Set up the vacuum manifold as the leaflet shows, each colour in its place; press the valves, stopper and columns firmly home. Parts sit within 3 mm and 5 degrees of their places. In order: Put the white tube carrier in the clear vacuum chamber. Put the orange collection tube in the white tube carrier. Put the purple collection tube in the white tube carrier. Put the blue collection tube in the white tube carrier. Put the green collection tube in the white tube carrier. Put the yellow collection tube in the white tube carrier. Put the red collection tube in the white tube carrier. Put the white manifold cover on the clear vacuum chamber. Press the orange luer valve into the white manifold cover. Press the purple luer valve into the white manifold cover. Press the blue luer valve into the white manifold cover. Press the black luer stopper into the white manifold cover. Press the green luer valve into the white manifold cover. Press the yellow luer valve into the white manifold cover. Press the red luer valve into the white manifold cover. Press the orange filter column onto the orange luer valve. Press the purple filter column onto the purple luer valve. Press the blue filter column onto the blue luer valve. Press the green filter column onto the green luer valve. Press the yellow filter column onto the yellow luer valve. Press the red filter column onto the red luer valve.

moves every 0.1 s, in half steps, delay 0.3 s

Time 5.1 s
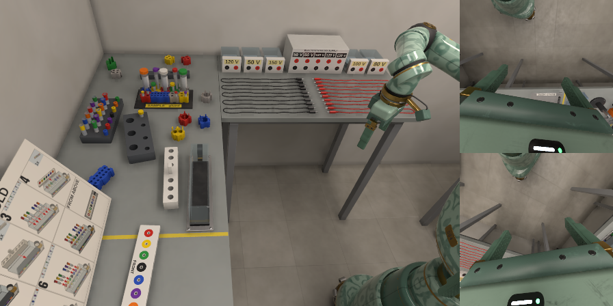C545 R606640407499600500428499430110e645595468 L590621278500600500485500401110e633583220

B531466528
B532465528
B532465528
B532465529
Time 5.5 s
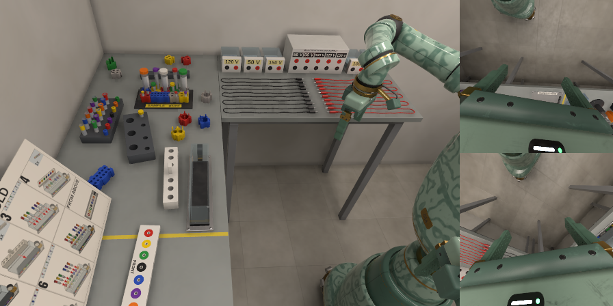C545 R592640414499600500433499425110e624595479 L586621285500600500492500400110e632583232

B533464530
B533464529
B534464529
B534463530
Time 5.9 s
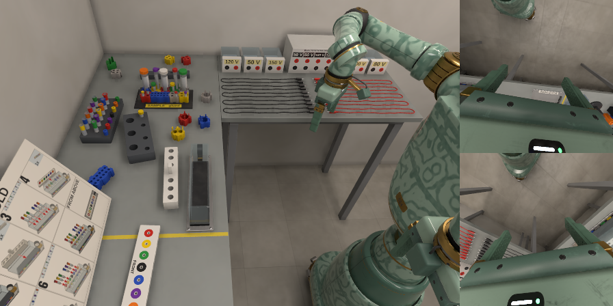C545 R575640423499600500440499420110e601595490 L580621293500600500500500400110e631583244

B534463531
B534463530
B533465529
B533465529
